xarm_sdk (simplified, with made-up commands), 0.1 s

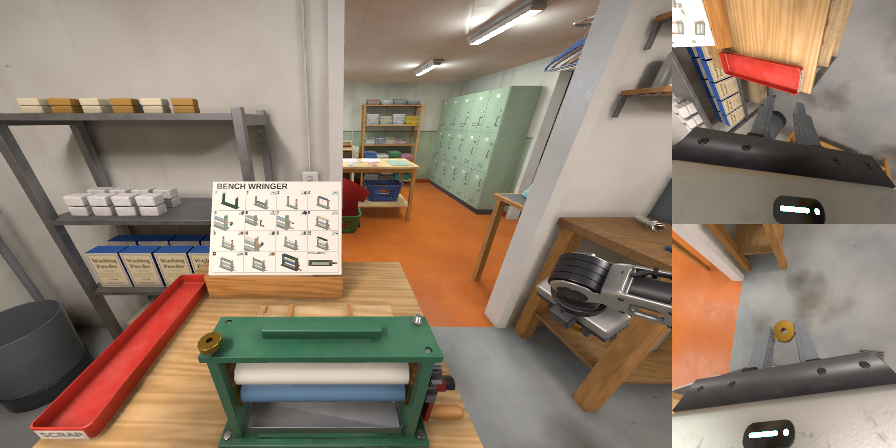R 345 -590 153, 12 -63 -77, -99 -8 -9, 29. L 340 341 330, 48 0 -88, -81 38 -45, 28. Base. Head -13 25. Camera 130 -21 537, 88 -21 -42, -23 -97 0
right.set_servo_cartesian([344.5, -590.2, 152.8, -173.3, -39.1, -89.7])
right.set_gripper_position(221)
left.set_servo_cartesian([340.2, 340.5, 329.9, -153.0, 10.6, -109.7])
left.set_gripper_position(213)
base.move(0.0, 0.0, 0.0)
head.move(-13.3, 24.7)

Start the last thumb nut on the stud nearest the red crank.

right.set_servo_cartesian([349.9, -539.0, 177.7, -168.4, -26.9, -109.5])
right.set_gripper_position(0)
left.set_servo_cartesian([340.4, 340.4, 329.9, -153.0, 10.6, -109.7])
